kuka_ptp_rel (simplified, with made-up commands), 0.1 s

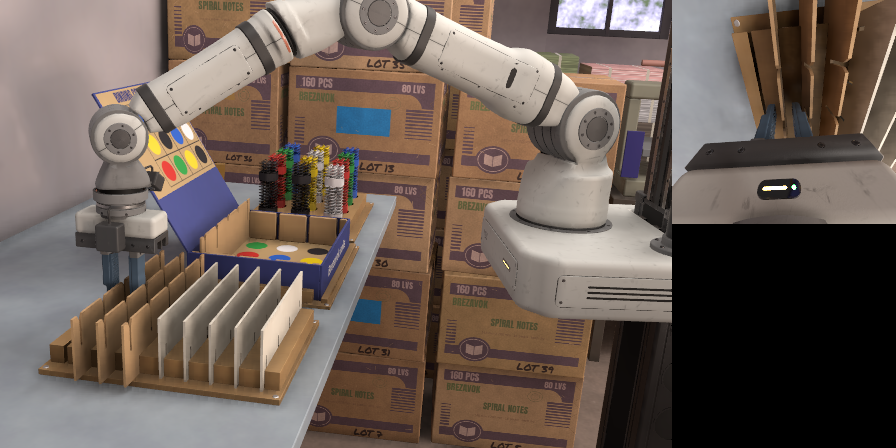R joints -20 62 60 0 58 120, 722 238 58, 0 1 -100, -98 18 0, 22. Torso joints 544. Base. Camera 458 1177 447, -2 -96 -28, -100 1 4

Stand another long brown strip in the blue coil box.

GRIP(0.4)
